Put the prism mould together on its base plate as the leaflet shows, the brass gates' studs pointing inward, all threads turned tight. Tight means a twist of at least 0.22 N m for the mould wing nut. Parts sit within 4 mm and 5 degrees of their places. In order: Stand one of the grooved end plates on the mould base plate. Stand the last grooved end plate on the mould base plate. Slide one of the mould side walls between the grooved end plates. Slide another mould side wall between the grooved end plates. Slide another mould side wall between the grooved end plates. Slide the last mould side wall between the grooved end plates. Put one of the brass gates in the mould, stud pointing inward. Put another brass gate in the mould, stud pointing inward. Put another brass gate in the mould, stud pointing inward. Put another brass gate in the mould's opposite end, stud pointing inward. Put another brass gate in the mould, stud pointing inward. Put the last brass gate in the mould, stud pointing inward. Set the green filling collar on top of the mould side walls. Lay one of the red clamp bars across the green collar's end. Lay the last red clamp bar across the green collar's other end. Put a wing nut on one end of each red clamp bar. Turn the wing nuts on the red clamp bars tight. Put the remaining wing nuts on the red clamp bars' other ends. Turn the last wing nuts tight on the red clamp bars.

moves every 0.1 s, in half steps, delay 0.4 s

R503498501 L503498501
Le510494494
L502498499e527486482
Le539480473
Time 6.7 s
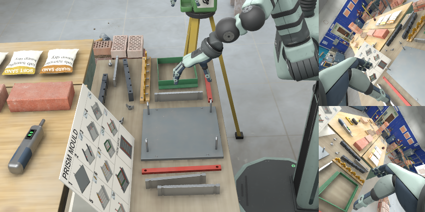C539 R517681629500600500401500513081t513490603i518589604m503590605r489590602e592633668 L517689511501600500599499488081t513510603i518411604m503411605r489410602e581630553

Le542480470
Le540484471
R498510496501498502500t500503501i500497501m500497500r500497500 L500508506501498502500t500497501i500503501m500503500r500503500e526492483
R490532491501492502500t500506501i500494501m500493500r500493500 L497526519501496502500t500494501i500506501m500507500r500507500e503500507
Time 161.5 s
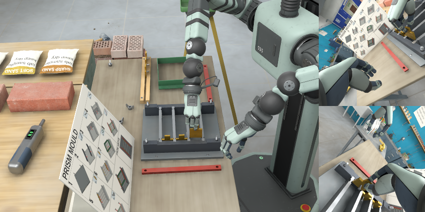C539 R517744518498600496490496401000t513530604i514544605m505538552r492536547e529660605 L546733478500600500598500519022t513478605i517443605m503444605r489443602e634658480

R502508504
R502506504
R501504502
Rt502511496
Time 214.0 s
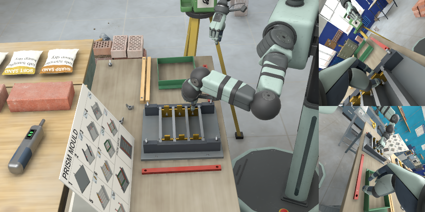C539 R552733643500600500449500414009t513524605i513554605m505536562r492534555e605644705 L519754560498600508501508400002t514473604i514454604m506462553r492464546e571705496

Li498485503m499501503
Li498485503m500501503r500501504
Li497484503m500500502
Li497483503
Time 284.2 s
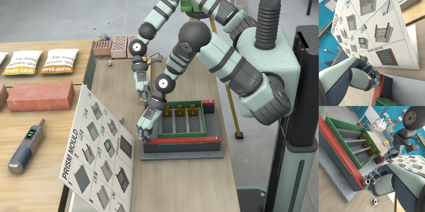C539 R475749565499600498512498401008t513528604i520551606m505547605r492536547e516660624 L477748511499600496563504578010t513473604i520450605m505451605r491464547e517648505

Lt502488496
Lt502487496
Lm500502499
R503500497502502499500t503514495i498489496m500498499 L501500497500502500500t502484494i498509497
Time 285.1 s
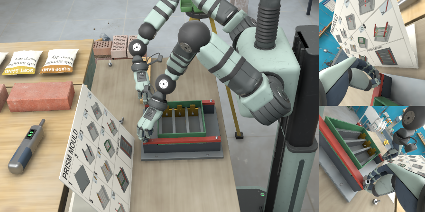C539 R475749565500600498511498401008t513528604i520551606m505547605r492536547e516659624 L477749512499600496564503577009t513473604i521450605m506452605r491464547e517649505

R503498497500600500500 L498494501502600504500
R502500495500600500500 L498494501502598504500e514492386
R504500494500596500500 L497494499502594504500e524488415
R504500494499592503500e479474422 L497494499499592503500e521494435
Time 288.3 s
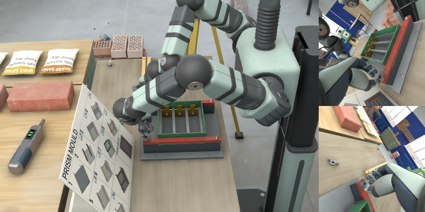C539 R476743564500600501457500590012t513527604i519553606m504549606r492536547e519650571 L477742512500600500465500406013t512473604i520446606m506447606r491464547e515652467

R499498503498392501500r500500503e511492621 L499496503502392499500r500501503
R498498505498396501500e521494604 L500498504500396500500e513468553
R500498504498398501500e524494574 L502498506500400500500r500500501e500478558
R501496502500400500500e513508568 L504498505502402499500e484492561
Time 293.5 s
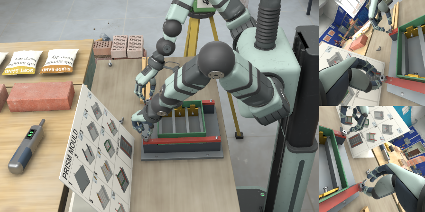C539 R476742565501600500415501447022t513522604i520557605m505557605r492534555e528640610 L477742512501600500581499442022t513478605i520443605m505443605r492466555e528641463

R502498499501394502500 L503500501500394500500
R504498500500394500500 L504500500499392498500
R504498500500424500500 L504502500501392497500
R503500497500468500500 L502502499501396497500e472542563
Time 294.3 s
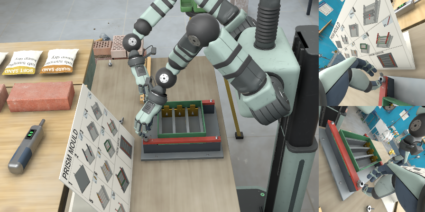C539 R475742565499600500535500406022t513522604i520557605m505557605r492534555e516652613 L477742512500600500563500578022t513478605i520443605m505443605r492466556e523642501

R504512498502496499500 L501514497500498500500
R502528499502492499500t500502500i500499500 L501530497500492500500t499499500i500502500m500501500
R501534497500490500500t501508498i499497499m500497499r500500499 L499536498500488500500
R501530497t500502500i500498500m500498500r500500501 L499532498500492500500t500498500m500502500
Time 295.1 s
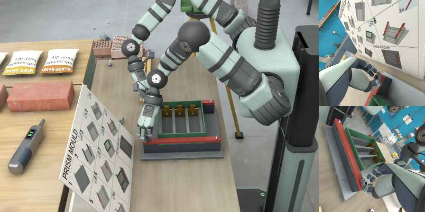C539 R476748565500600500541500409016t513526603i519555605m505555604r492534555e513655611 L477748512500600500536500593020t512477605i520445605m505444605r492466556e517650508

R502498499500568500500t500504499i500497499m500499499 L502498499500566500500t500492497i499503499m500504498r500500499
R500500500500590500500t501511497i499495498m500497498r500500498 L500498500500590500500t501485494i498507497m500507496r500500497
R500498500500604500500t502518495i499492498m499493497 L500496500501604502500t501481493i498510496m500508496e505476418
R500498500500604500500t502512497i499494499m499494498r500500497 L501496497502604504500t500487496i499506498m500506498
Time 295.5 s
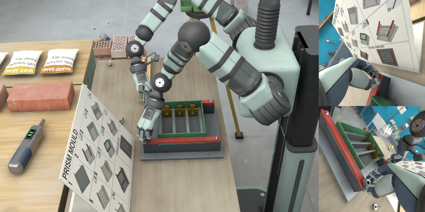C539 R476750565500600500525500403016t512524604i520553606m505552605r492534556e514655613 L477749512500600500551500586013t513473605i520448606m505447606r492466556e518649507

R499498498500598500500t502512497i499494498m499493497 L498496496500598504500t500488496r500500498e506488392
R501498497501596502500t502511497m500494498r500500498 L498496496499594503500r500500498e518486411
R501500497501592502500r500500498e498476436 L498496496499592503500t501485495i499507498r500500498e520490427
R501500497500592500500t502513496m500494498r500500498 L496494495499592503500t501483494i499508497m500506497r500500498
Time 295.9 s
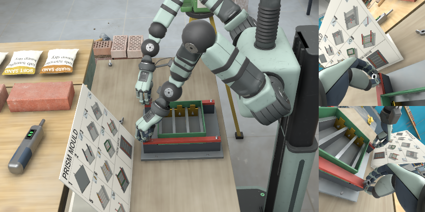C539 R476750565501600500457500410012t512527604i520550605m505552605r492534554e520651619 L477750512501600500595499533010t513471604i519449605m505449605r492466553e520644496

R501500497500594500500t503516495i499493498m499493497r500500498e484492407 L496496495499594503500t500482493m500507497r500500498
R503500497500596500500t503517494m499492496r500500498e472514416 L498498494499598503500r500500498
R503500497500600500500r500500498e474520405 L497498497498602501500m500506497r500499498
R499500498500604500500t504517494i499492497r500501498 L497498499498604501500i499509497
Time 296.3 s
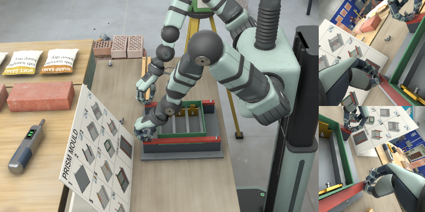C539 R476750565500600501413501451012t512526604i520550605m505551605r492534552e522645611 L477750512501600500596499473010t513472604i519449605m505449605r492466551e522641477

R501500497500608500500m500492497 L499498498498606501500
R501500497500608500500 L499498498498608501500
R502502499500606500500 L500500500498606501500t498484494r500499499
R504502498500608500500t505517494r500501499 L502500499497608499500
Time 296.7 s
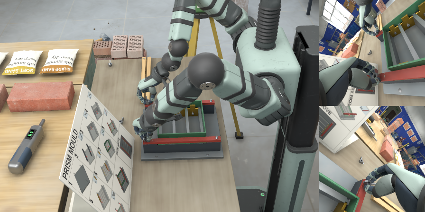C539 R476749565501600500404501527010t511527604i520549605m505550605r492534549e519645592 L477750513500600500547500412009t515471604i520448605m505450605r492466548e521647461

R503502497499592498500t503510497i499496499m500495498 L504500498497594499500t498491497i498506498m500504498
R503502497499562498500t500502500i500499500m500499500r500499500 L504500498497562499500t500499500i500501500m500501500r500501501
R503496497t500499500i500501500m500501500r500499501 L504494498t501501500i500499500m501500500r500501501
R505484496499492498500 L504482498497490499500m500499500
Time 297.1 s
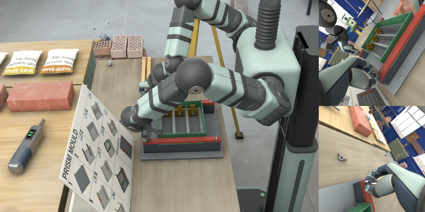C539 R476749565500600500443500582009t511527604i520548604m505551605r492535548e517651574 L477749512499600501481501402009t515470604i521448605m505449605r492465548e514653464

R505472496499470498500t501499500i500501500 L504470498497470499500t501501500i500499500
R506462498500462500500t500498500i500501500m500500499 L506462498500462500500m500500499
R504468500500452500500t500496500i500504500m500503499 L504466498500452500500t500504500i500496500m500497500
R502484504500426500500t501497500i500505500m500504500r500500503 L501480502499426498500t499505500i500497500r500500502
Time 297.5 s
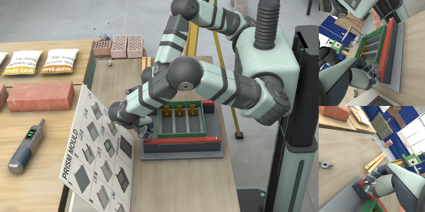C539 R475749565500600500485500599012t510526604i521549605m505553606r492534548e514657568 L476749512500600501440501420012t514472604i521446606m506447605r492465548e509657472

R500496504499404498500t502498500i500505500r500499505 L499494503499404498500m500497500r500501505
R502498504497396499500 L501498502502396499500t498503500i499500500m500498500
R502498504498394501500t501499500r500500504 L503496503502394499500r500500505
R503498503498396501500i499501500 L503496503500396500500r500500503
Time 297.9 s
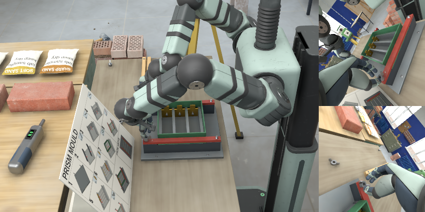C539 R476742564500600501453499588017t510524604i521552605m505555605r492534548e519649572 L477742512500600500469500405016t515473604i521444606m505446605r492465548e515651467

R502498504500398500500 L502496504500396500500
R500498504500398500500r500500501e516502614 L500498504500396500500t500501500r500500501
R500498504498400501500e524498585 L500498506502400499500e505474571
R499496503498400501500e516510576 L502498506502404499500e490490565
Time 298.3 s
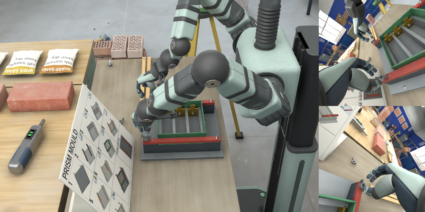C539 R476742564501600500405500531021t512523604i521556605m505556605r492534554e523641586 L477742512501600500543500410021t513477604i520443606m505443605r492466554e524645460

R498496501501400502500 L503500503502404499500e474506564
R498498501500398500500 L501500502502400499500e474510590
R499500503500396500500 L502500504502396499500
R501500502500394500500 L502500504499394498500
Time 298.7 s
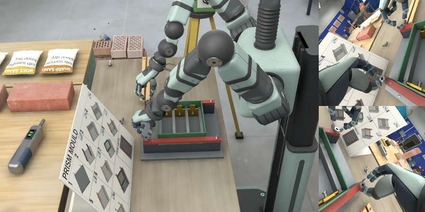C539 R476743565501600500409501459022t512522604i520556605m505556605r492534555e527640608 L477742512501600500593499464022t513478604i520443606m505443605r492466555e528638470

R503500501500394500500 L503502503499392498500
R504498498500394500500 L504502498499392498500
R502498495500400500500 L503502497502400499500
R502500495500438500500 L503502497502438499500
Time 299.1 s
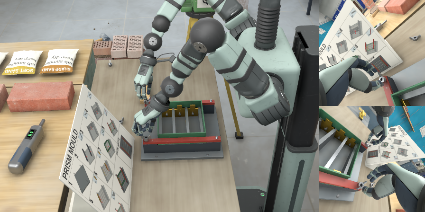C539 R476742565500600501452501412022t512522604i520556605m505556605r492534555e525646621 L477742512500600501596499527022t513478604i520443606m505443605r492466555e525638488

hold
R506498500
R506496500500500500500 L504496500
hold
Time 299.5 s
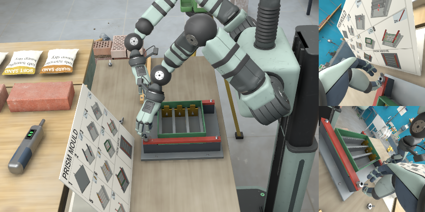C539 R475742565499600500532500405022t512522604i520556605m505556605r492534555e517652615 L477742512500600501545500589022t513478604i520443606m505443605r492466555e522644506

hold
L501500497500500500500
hold
R504508498500494500500t501500500i500501500 L504506498500498500500i500501499
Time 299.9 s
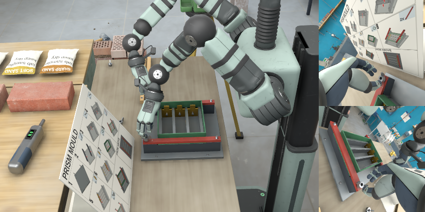C539 R476742565499600500536500407022t512522604i520556605m505556605r492534555e516653613 L477742512500600500542500591022t513478604i520443606m505443605r492466555e521645507

R504522498500486500500t501506499i500498500m500497499r500500499 L504522498500494500500
R502532499500478500500t500499500i500501500m500501500r499500500 L501532497500492500500t500499500i500501500
R500534500500476500500t500504500i500498500m500498500 L499534498500492500500t500494499i500503500m500502499r500500499
R502524499500490500500t500498501i500500501m500500501r500500501 L501526497500502500500t500499500i500500501m500501500r500500501
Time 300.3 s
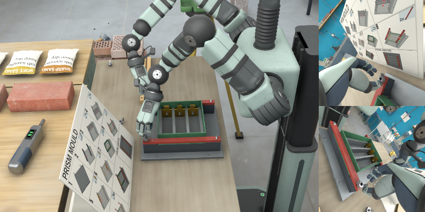C539 R476742565500600500536500407022t512522604i520556605m505556605r492534555e516653613 L477742512500600500541500591022t513478604i520443606m505443605r492466555e521645507

R504510498502516499500t500502501i500497501m500496501 L504512498500520500500t500497500i500503500m500504500
R506500498502534499500t500503500i500496500m500495500 L506500500501534502500t500498501i500505500r500500501
R506496498501540502500t500504500i500494500m500494500 L504496500501540502500i500506500m500504501
R502498499501556502500i500494500m500495500 L502496499501556502500t500496500i500505500m500504500e504484472
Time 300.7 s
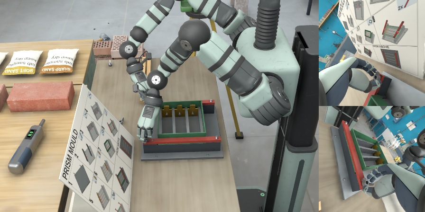C539 R475749565500600499550499413018t513525604i520556605m505555605r491534555e512657610 L477749512500600500537500593018t513475604i520445605m505444605r492466555e518650509

R500498500500582500500t501507498i500497499m500497498r500500499 L502498499501580502500t500498500i500502500m500501500
R500498500500602500500t502514495i499495497m500494496r500500497e535484548 L502498499501598502500t500492497i499505498m500503498r500500499
R500500500501608502500t503520493i499493497m499492495 L502498499499604503500t501485495i498508497m499506497r500500497
R502498499501606502500t503518493i499493497 L500498500499600503500t501481493i498510496m499508496
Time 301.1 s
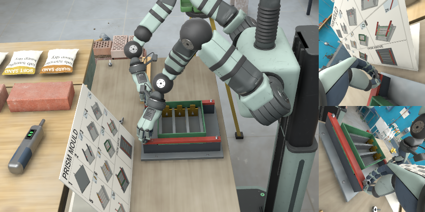C539 R476750565500600500532500405014t512526605i520552606m505551606r492534556e513656613 L477749512500600500555500583014t513474605i520448606m505447605r492466556e519648507

R501498497498600501500i499492497m499491496r500500498 L498496496499596503500t501486495i499509497m500506497e509488401
R500498496498596501500r500500498 L498496494499592503500t502489496i499507497m500505498r500500498e518488423
R498498496501594502500t504517494r500500498e495472429 L498496494499590503500t501487495i499507497r500500498e514498427
R498498496501592502500 L498496494499588503500t501484494i498508497r500500498
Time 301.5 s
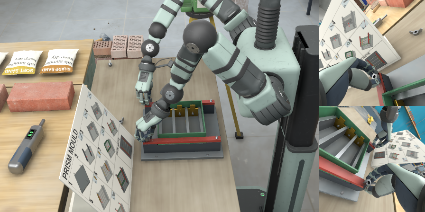C539 R476750565501600501465501406011t512527604i520551605m506551605r492534553e520652621 L477750512500600500595500531011t513472604i520449606m505448605r492466555e520643494

R500498496500592500500i498493498r500500498 L498496494499588503500t500483494i499510497m500505498r500500498
R500500496500590500500e485498394 L498496494498588501500r500500498
R500500496500594500500e481514402 L498498496498592501500r500500498
R501500497500602500500m500492497r500501498 L497500499498598501500i497512496r500500498
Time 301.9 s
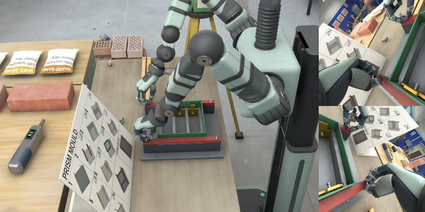C539 R476750565501600500408501460010t512528604i520550605m505550605r492534551e522646613 L477750512501600500590499457010t514472604i520449605m505450604r492466552e523641476

R501500497500608500500 L499500498498604501500
R500500496502610499500 L499500498498608501500
R500500496502610499500 L502500499497606499500t499485494r500499499
R501502497500610500500r500501499 L502500499497606499500
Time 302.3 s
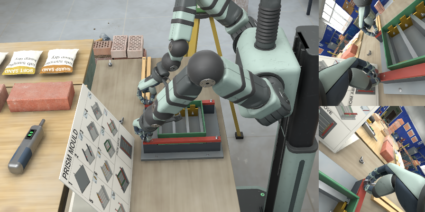C539 R476750565501600500403501526010t512528604i520550605m505550605r492534549e520644591 L477750512500600500545500411009t514471604i521449606m505450604r492466549e521647462

R503502497498594501500t503510497i499496499m500495498 L504500498497590499500t499492497i499507498m500503499
R503500497499558498500t500501500i500499500m500499500r500500501 L504500498497556499500t501499500i500501500m500501500r500501501
R503494497499520498500t500499500i500501500m500501500r500499501 L504494498t501501500i500499500m501500500
R503482497499488498500 L504482498497488499500m500499500
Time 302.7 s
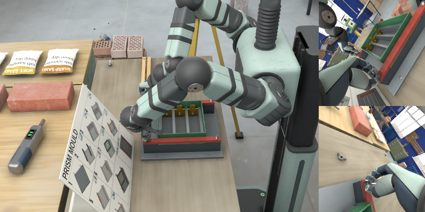C539 R476750565500600501452499588010t511528604i520550605m505550605r492535548e518650572 L477749512500600501470501405009t514470604i520448606m505450604r492465548e514653466

R503470497500470500500t501499500i500501500m500500499 L506470498497468499500t500501500i500499500
R504462498500462500500i500501500m500500499 L506460498498462501500t500501500m500499499
R504470500500450500500t501496500i500505500m500504500r500500501 L504468498500450500500t500505500i500496499m500496499
R501486502500424500500r500499504 L501484502499424498500m500496500r500500502
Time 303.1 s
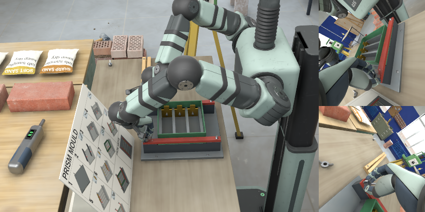C539 R476749565500600500484500599013t511526604i520551605m505552606r492535548e515656568 L476749512500600501440501420012t514472604i521446606m505448605r492466549e509657473

R501496502499402498500r500499505 L499494503501402497500t499504500i499497499r500500504
R502498504497394499500i500502500r500499505 L501496502502394499500i499500500r500500505
R503498503498394501500m500501500r500500504 L503496501500396500500t499502500r500500504e539472480
R503498503498394501500t501499501 L502496504500398500500r500500503
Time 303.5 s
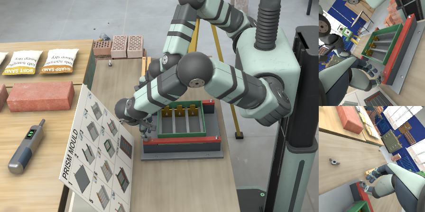C539 R476743564500600501452499588017t512524604i520554605m505554605r492535549e520648571 L477743512500600500471500404017t514474604i521444606m505446604r492466549e515651468

R500498504500398500500e505496619 L500498504500400500500
R498500505500398500500e516496602 L500498504500400500500
R500498504498398501500e519500583 L502498506502400499500e507472575
R501496502498400501500 L504498505503402501500e493488568
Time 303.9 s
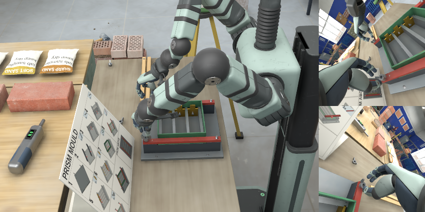C539 R476743564501600500407500538021t512523604i520556605m505556605r492533554e524641586 L477742512501600500536500407021t513477604i520443605m505444605r492466554e524644461

R500496500498400501500 L503500503502402499500e479504565
R499498503500398500500 L502500504502402499500e478510589
R499500503500392500500 L502500504501396497500
R501500502500392500500 L502500504499394498500
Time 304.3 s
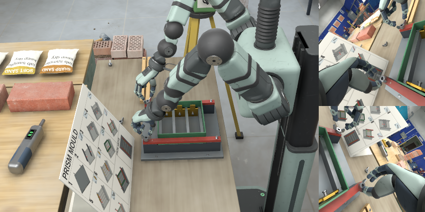C539 R476743565501600500410501456023t513522605i520557605m505557605r492534555e527639607 L477743512501600500593499464022t513478604i520443606m505444605r492466555e528637471

R502498499501392502500 L503502501499394498500
R503498497501392502500 L504502498502392499500
R503500497500398500500 L503502497502400499500
R503500497499436498500 L503502497499438498500
